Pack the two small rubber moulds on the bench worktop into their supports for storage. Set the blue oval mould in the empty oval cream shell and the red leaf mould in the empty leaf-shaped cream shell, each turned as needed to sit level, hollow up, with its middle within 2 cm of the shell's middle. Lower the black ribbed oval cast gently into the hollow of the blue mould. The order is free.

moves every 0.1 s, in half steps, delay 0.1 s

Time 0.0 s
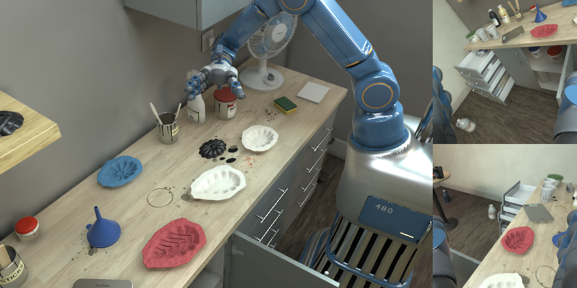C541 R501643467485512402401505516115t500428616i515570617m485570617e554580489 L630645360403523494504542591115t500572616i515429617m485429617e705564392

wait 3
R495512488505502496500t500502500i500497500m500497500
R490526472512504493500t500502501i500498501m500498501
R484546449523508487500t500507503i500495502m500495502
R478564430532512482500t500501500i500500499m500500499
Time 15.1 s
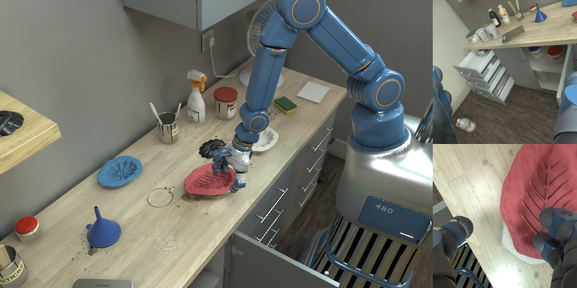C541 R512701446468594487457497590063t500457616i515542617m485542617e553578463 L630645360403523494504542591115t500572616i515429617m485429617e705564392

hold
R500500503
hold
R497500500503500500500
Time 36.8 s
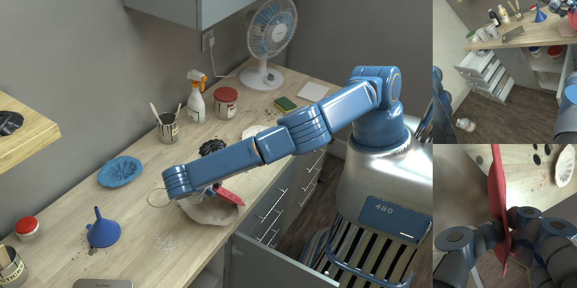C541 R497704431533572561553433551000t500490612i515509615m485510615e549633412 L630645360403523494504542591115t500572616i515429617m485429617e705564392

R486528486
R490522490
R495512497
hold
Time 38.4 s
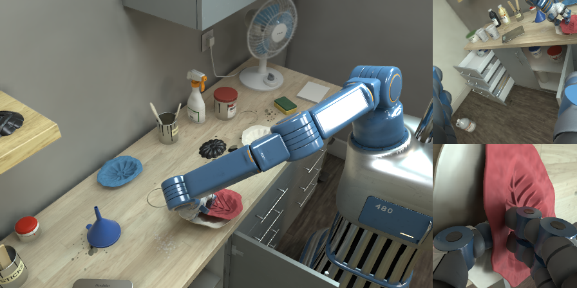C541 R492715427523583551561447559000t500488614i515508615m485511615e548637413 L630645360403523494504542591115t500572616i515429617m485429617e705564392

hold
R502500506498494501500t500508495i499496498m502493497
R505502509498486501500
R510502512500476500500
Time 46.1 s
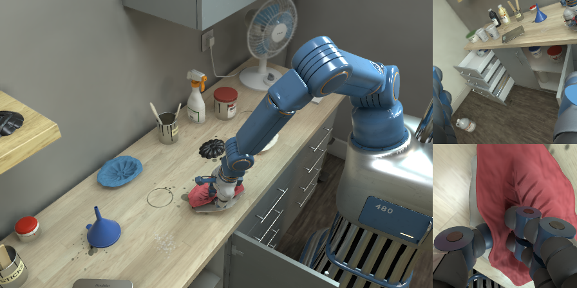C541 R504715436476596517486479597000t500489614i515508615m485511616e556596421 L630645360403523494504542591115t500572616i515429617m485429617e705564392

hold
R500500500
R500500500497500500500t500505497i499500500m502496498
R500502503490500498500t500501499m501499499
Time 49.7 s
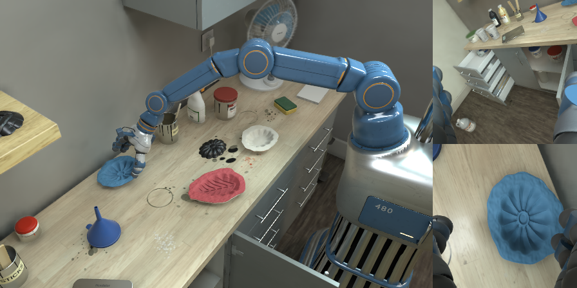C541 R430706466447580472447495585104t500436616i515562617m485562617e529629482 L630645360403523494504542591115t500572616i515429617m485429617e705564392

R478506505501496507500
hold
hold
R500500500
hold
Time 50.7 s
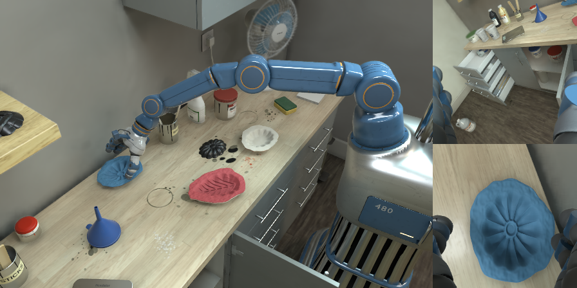C541 R427711467445579471446493584104t500436616i515562617m485562617e528640481 L630645360403523494504542591115t500572616i515429617m485429617e705564392

R499540498
R500530500
R500522500
R500516500
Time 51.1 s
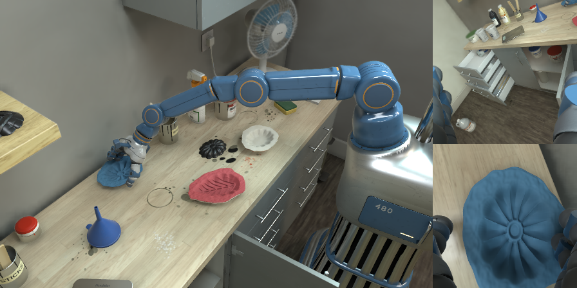C541 R427719467445579471446493584104t500436616i515562617m485563617e529649479 L630645360403523494504542591115t500572616i515429617m485429617e705564392

hold
hold
hold
Rm499499501
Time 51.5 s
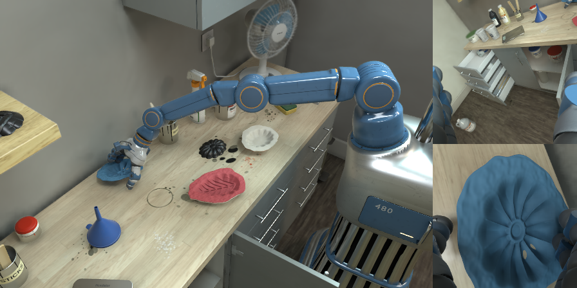C541 R427720467445579471446493584104t500436616i515562617m485563617e529651478 L630645360403523494504542591115t500572616i515429617m485429617e705564392

Rt500508500
Rt500523502
Rt500523501
Rt500521500
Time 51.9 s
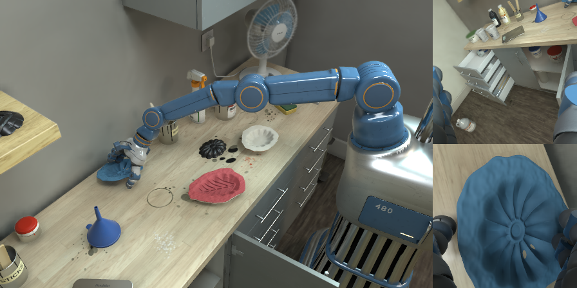C541 R427720467445579471446493584088t500452618i515562617m485563618e529651479 L630645360403523494504542591115t500572616i515429617m485429617e705564392

Rt500520498
Rt500519496
Rt500518495
Rt500517495
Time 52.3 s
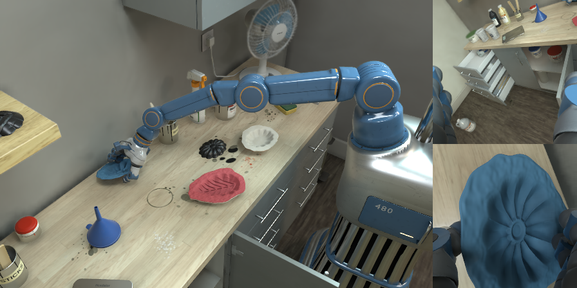C541 R427720467445579471446493584070t500470615i515562617m485563618e529651479 L630645360403523494504542591115t500572616i515429617m485429617e705564392

Rt500514496
Rt500509499
Rt500500503
R501502502t500489506
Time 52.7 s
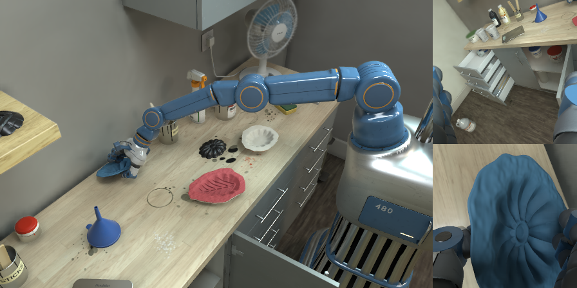C541 R427720467445579471446493584057t500484613i515562617m485564618e529651478 L630645360403523494504542591115t500572616i515429617m485429617e705564392

Rt500478507
hold
Rt500492500
Rt500503497
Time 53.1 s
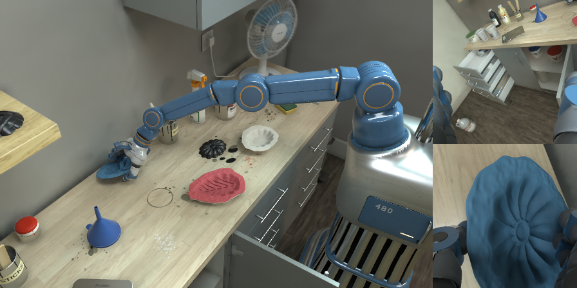C541 R427720467445579472446493584074t500466619i515562617m485564618e529650479 L630645360403523494504542591115t500572616i515429617m485429617e705564392

R500500500t500507497
Rt500506498
hold
R500500500500502500500t500505499i500496500m499497500
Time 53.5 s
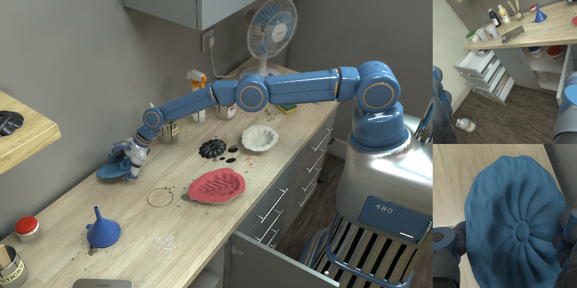C541 R427720467445579472446493584069t500472616i515562617m485564618e529650479 L630645360403523494504542591115t500572616i515429617m485429617e705564392

R502500499507502499500t500510499i500491500m499492500
R500498497517500499500t500511500i500488500m499488500
R502496496526502500500t500505500i500488500m500488500
R502494496530504499500t500505500i500488500m500488500
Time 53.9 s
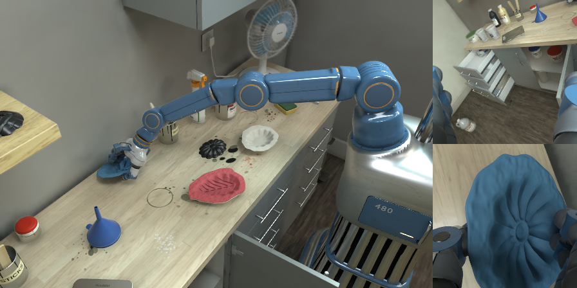C541 R427720467445582482447483583050t500480616i515552617m485554618e528645475 L630645360403523494504542591115t500572616i515429617m485429617e705564392

R500492497533504499500i500488500m500488500
R500492497536506499500t500503500i500488500m500488500
R502494496534506500500i500488500m500488500
R502496496531508500500i500488500m500488500
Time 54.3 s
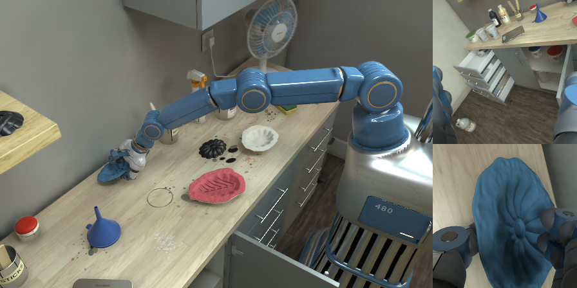C541 R427719466446584502449465579037t500483616i515541617m485543618e527642464 L630645360403523494504542591115t500572616i515429617m485429617e705564392

R500498497528508500500i500488500m500488500
R500496497524506501500i500488500m500487500
R500498497514504501500i500488500m500487500
Ri500488500m500487500
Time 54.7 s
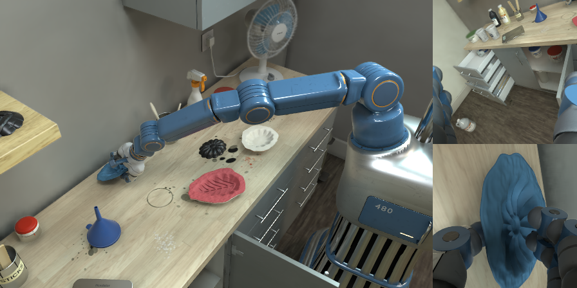C541 R427718465446581521453450573023t500483616i515528618m485530618e528645457 L630645360403523494504542591115t500572616i515429617m485429617e705564392

Ri500488500m500487500
Rt500505497i500497498m500496498
Rt500511493i500492495m500492495
Rt500515493i500493495m500493495
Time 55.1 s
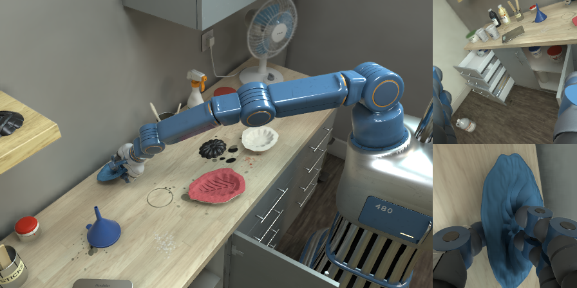C541 R427719465446581521454450573011t500485615i515518617m485519617e528646456 L630645360403523494504542591115t500572616i515429617m485429617e705564392

Rm500495497
Rm500496498
hold
R501496502i500496498
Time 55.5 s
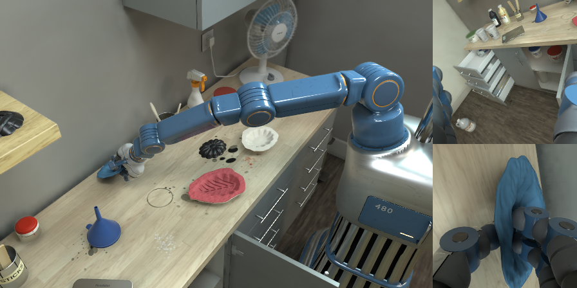C541 R427719465446581521454450573000t500495612i515515614m485516615e528646457 L630645360403523494504542591115t500572616i515429617m485429617e705564392

R502488499504500502500m500495498
R503476497509500505500
R506460495516500510500
R513446494521500513500i500495498e511436441
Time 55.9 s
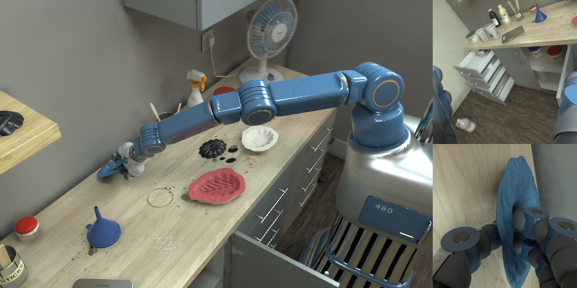C541 R428714465442577527456443569000t500495612i515515615m485516615e529639451 L630645360403523494504542591115t500572616i515429617m485429617e705564392

R528448490526498515500t500505497
R548460486526498515500
R568472482524498516500
R584480480524498516500i500494497
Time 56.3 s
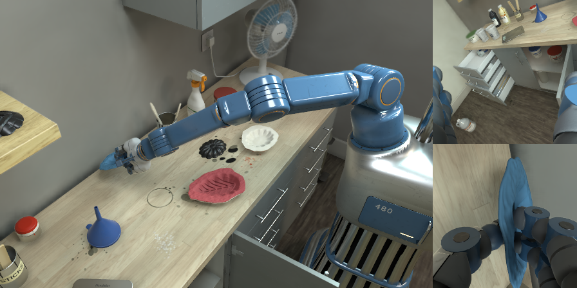C541 R435705463435566537461429558000t500495612i515515615m485516615e538628429 L630645360403523494504542591115t500572616i515429617m485429617e705564392

R589482479524498516500
R583482481524498516500
R562488487519500513500
R539494491514500507500
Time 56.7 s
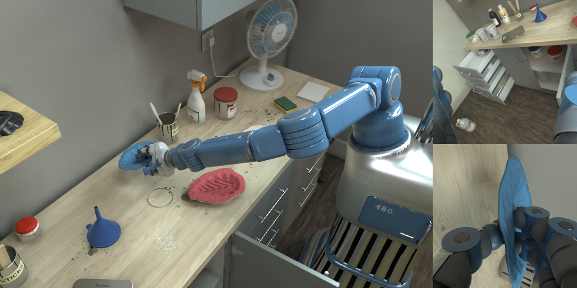C541 R453701458427550545470416544000t500495612i515515615m485516615e556637405 L630645360403523494504542591115t500572616i515429617m485429617e705564392

R519498498
hold
hold
R500502500
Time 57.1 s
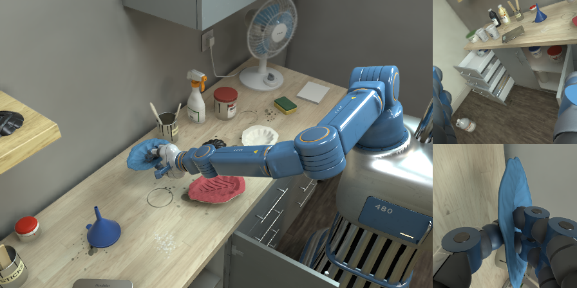C541 R457701457426547548471413541000t500495612i515515615m485516615e559639403 L630645360403523494504542591115t500572616i515429617m485429617e705564392

hold
L501498502
R501492502e502494499 L501492502e499490498
R501480502e502482499 L500480500e497478497
R500466500e500470500 L500468500e499466496
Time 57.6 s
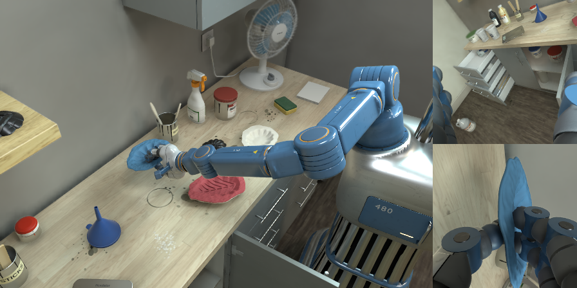C541 R457699458426547548471413541000t500495612i515515615m485516615e559637402 L630644360403523494504542591115t500572616i515429617m485429617e705562392

R500458500e500460500 L501458502e501460502
R500448500e500450500 L501448502e506454511
R501450502e502452499 L501448502e505456509
R501452502e502456499 L500452500e501456504
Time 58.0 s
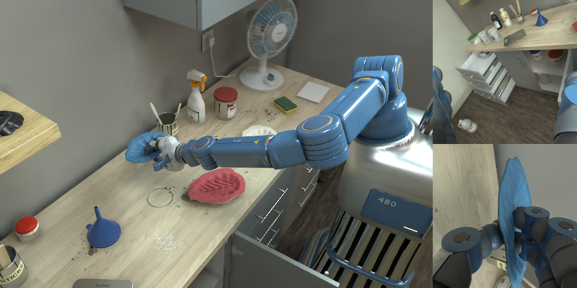C541 R457688457426547548471413541000t500495612i515515615m485516615e559627403 L630633360403523494504542591115t500572616i515429617m485429617e706553394

R500456500e502458499 L500456500e500458500
R500458500e500460500 L500458500e499458498
R500458500e500460500 L501458502e499458498
R501458502e500460500 L501458502e499458498
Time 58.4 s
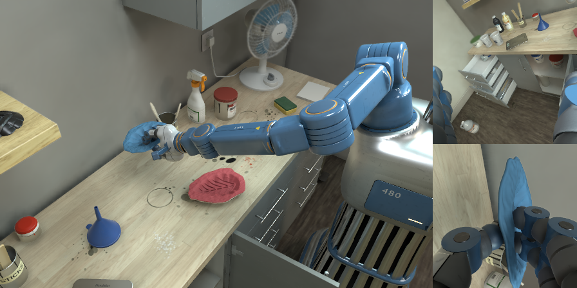C541 R457679457426547548471413541000t500495612i515515615m485516615e559617402 L630623360403523494504542591115t500572616i515429617m485429617e706543394

R500460500e500462500 L500460500e500460497
R500458500i499493496m501495497e502462499 L500458500e500460500
R500460500e502462499 L500460500e499460498
R501458502e500460500 L501458502e499460498
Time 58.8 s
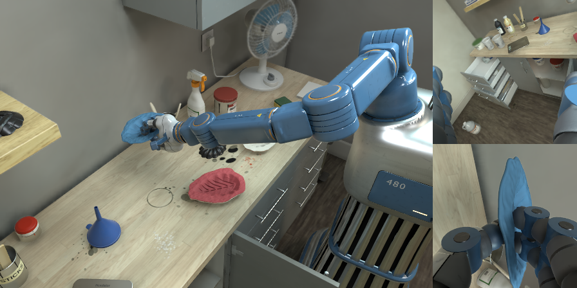C541 R457670457426547548471413541000t500495612i515515615m485516615e559608402 L630614360403523494504542591115t500572616i515429617m485429617e706534394

R501458502e500460500 L501458502e500458500
R500460500e500462500 L500460500e499460498
R500468500e500470500 L500470500e495464488
R500480500e500482500 L500480500e494474487
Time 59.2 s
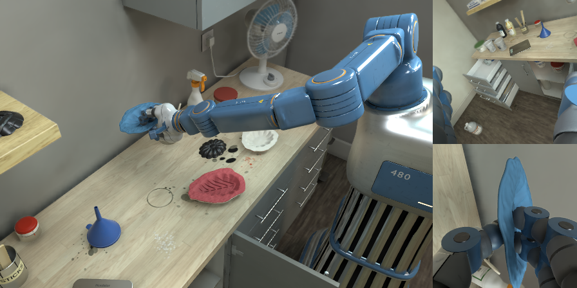C541 R457662457426547548471413541000t500495612i515515615m485516615e559600403 L630606360403523494504542591115t500572616i515429617m485429617e705526393

R500492500
hold
hold
L501498502
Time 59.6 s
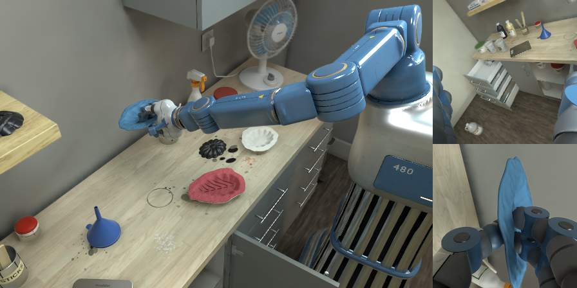C541 R457661457426547548471413541000t500495612i515515615m485516615e559599403 L630605360403523494504542591115t500572616i515429617m485429617e705524392

hold
R504500502
R516506507
R537516516498500501500
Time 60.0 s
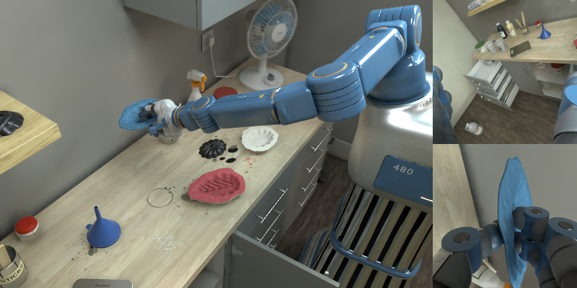C541 R457661458426547548471413541000t500495612i515515615m485516615e560600402 L630605360403523494504542591115t500572616i515429617m485429617e705524392

R564528527497500500500
R585538536
R594542542496500498500
R599546545496498498500
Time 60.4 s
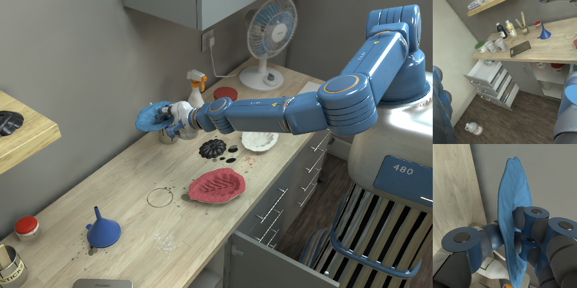C541 R475669465426549546471415543000t500495612i515515615m485516615e569608397 L630605360403523494504542591115t500572616i515429617m485429617e705524392

R601546546496498498500
R599546545
R601546544497500497500
R602548545497500497500e533544499
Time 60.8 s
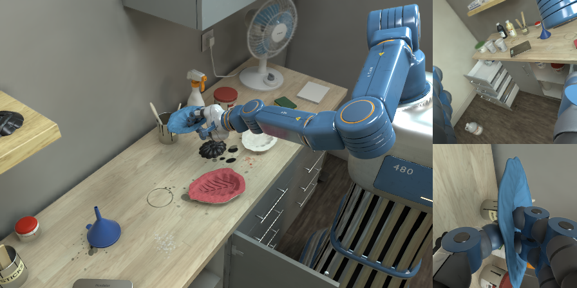C541 R497679475426551544469416545000t500495612i515515615m485516615e579620394 L630605360403523494504542591115t500572616i515429617m485429617e705524392

R599548545496500498500e513526503
R599546545496500498500e492516509
R599546545496500498500e473510514
R597546545496500498500e456514526
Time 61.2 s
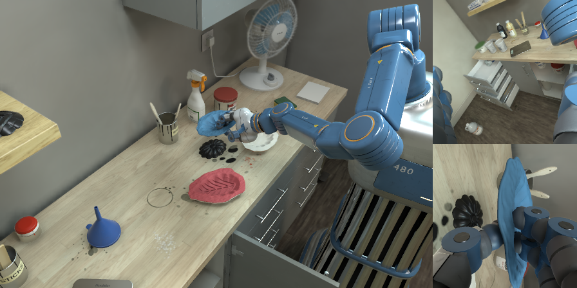C541 R516688483426552543468417547000t500495612i515515615m485516615e579625396 L630605360403523494504542591115t500572616i515429617m485429617e705524392

R589546545496500498500e447522536
R582546546496500498500e443534547
R574546545496498498500e438540559
R565544545496498498500e437542568
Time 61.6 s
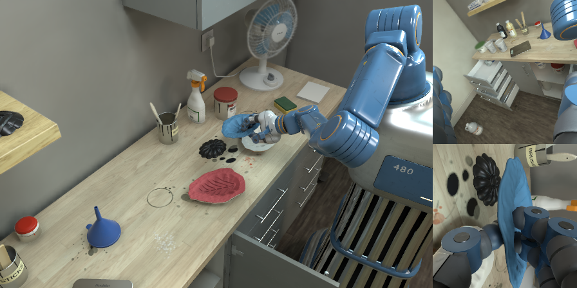C541 R535699493427554541467419549000t500495612i515515615m485516615e566632406 L630605360403523494504542591115t500572616i515429617m485429617e705524392

R557542544496500498500e445544574
R550538539e455542571
R537526529499500498500e466528559
R522514518e475514542
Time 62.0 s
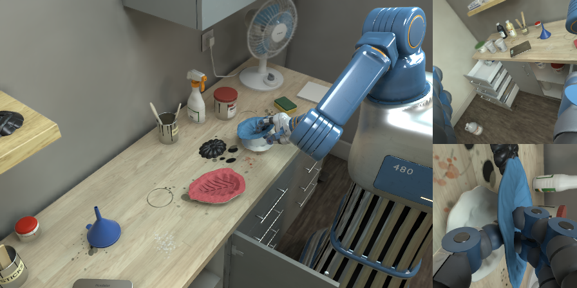C541 R547707502427556540466420550000t500495612i515515615m485516615e556640421 L630605360403523494504542591115t500572616i515429617m485429617e705524392

R509506508e487506521
R501502502499500498500
hold
hold
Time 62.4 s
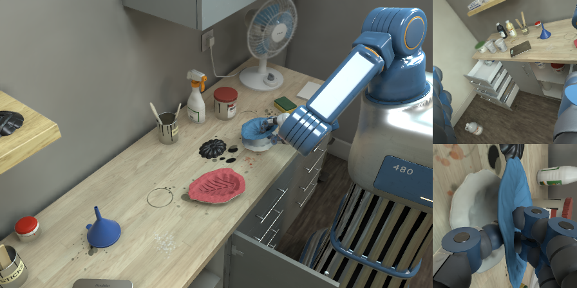C541 R549709503428557539465421551000t500495612i515515615m485516615e554641423 L630605360403523494504542591115t500572616i515429617m485429617e705524392

R501506502497500500500e494500508
R501514502496500498500e487500519
R503520503496500495500e482500522
R504524502495502494500e482498522
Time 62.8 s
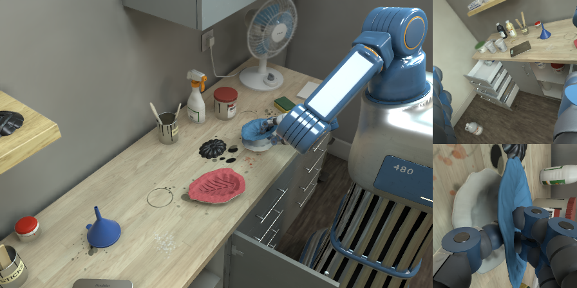C541 R550711504429559538464423552000t500495612i515515615m485516615e552641427 L630605360403523494504542591115t500572616i515429617m485429617e705524392

R504522502491502492500
R503516503485500489500
R500510503476500484500
R500504503471500480500
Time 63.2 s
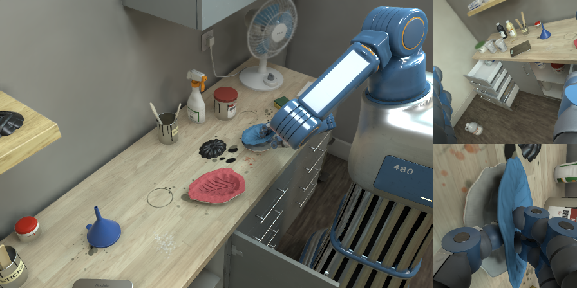C541 R550715504433567533459430559000t500495612i515515615m485516615e548640431 L630605360403523494504542591115t500572616i515429617m485429617e705524392

R500502503469500479500
R498504501469500479500
R498504501469500479500
R497502503469498479500
